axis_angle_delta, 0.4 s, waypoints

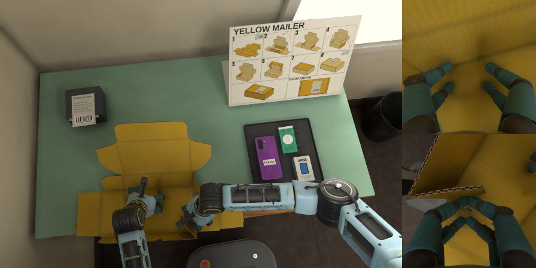R 318 141 31, -10 24 -97, 90 44 1, 0, tips 18 -7 131, 19 5 131, -19 2 129, -19 -13 129. L 409 277 26, 39 -15 -91, -37 -93 0, 49, tips 19 32 131, 19 -33 131, -19 -32 131, -19 33 131. Base. Camera 236 149 1104, 31 -7 -95, -17 -99 1

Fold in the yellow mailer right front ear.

right position: 0.3 2.7 -0.3; rotation: -0.36 0.04 0.93 10.7; thumb: 0.0 0.2 0.0; index: 0.0 0.0 0.0; middle: 0.0 0.3 0.2; ring: 0.0 0.3 0.2
left position: 0.0 -0.2 -1.1; rotation: -0.34 -0.73 -0.59 0.5; gripper: 4.8; thumb: 0.0 0.0 0.0; index: 0.0 0.0 0.0; middle: 0.0 0.2 0.1; ring: 0.0 0.8 0.1
base: 0.0 0.0 0.0
